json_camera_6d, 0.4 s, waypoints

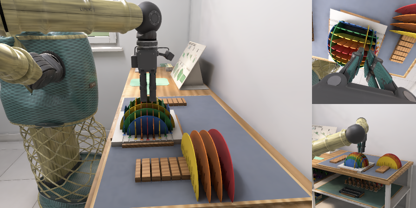R -26 -30 616, 0 92 38, 3 38 -92, 13. Camera 364, -1 -93 -38
{"arm": {"position": [-0.026, -0.030, 0.616], "rotation": [1.000, -0.014, 0.022, 0.025, 0.381, -0.924], "gripper": 0.013}}

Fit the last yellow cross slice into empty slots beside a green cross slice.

{"arm": {"position": [0.006, -0.025, 0.562], "rotation": [0.916, 0.148, -0.372, -0.401, 0.347, -0.848], "gripper": 0.013}}
